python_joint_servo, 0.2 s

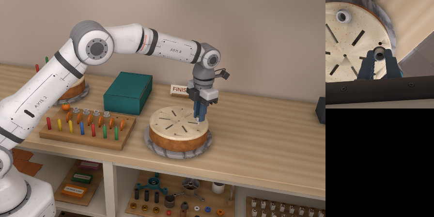R joints 41 43 67 0 71 -7, 557 -432 139, -1 0 -100, -55 -83 0, 18. Torso joints 472. Base. Camera -398 -674 752, 80 32 -52, 39 -92 4
arm.servo_j([0.715, 0.746, 1.167, -0.002, 1.236, -0.130])
arm.gripper.move(0.018)
torso.move(0.472)
base.move(0.000, 0.000, 0.000)

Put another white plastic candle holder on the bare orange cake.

arm.servo_j([0.716, 0.757, 1.180, -0.002, 1.213, -0.131])
arm.gripper.move(0.000)
